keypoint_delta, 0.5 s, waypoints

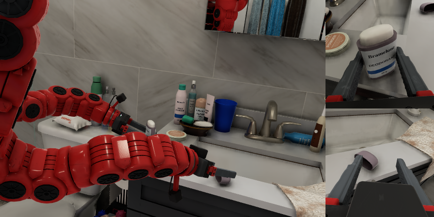R 183 364 692, 72 39 57, 64 -7 -76, 60. L -7 386 935, 92 37 -7, -7 0 -100, 53. Camera 1314, 2 29 96, 100 -8 0

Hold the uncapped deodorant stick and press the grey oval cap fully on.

R549447554443596462431620407 L500500500500501510499500490
